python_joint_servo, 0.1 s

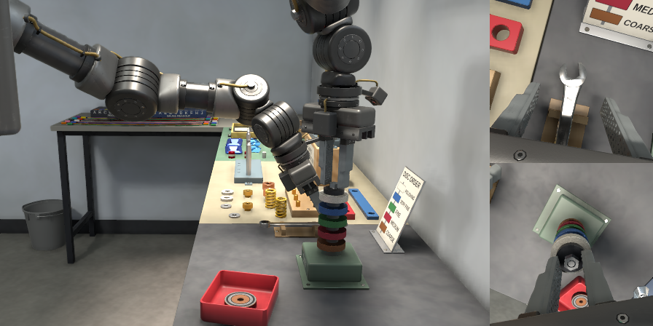R joints 103 0 -128 69 -58 25 -31, 610 -83 167, 0 0 -100, 23 -97 0, 24. L joints 58 7 -52 49 -51 -38 -116, 720 69 46, 43 -25 -87, -50 -87 0, 67. Torso joints 711. Base. Camera 69 -689 384, 50 83 -23, 86 -52 1
right.servo_j([1.791, 0.001, -2.227, 1.209, -1.018, 0.429, -0.548])
right.gripper.move(0.024)
left.servo_j([1.004, 0.121, -0.914, 0.851, -0.885, -0.666, -2.019])
left.gripper.move(0.067)
torso.move(0.711)
base.move(0.000, 0.000, 0.000)

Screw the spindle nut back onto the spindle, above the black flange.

right.servo_j([1.799, -0.005, -2.249, 1.214, -0.995, 0.440, -1.083])
left.servo_j([1.003, 0.121, -0.915, 0.850, -0.884, -0.665, -2.020])
